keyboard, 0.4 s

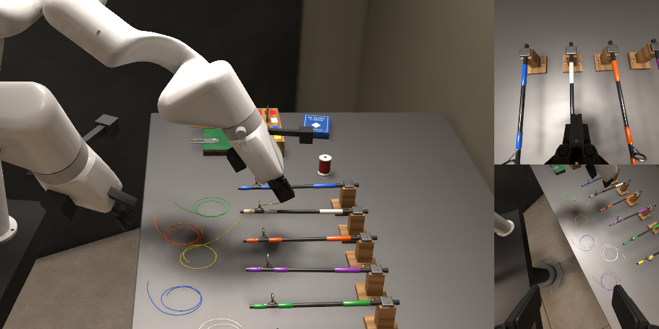R -198 648 998, 19 84 51, 92 3 -39, 89. L 89 815 1341, 50 86 1, 1 0 -100, 0. Camera 930, 1 49 87, 100 -3 0

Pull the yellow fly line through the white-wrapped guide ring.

L> d63 f2 s16 e3 l1
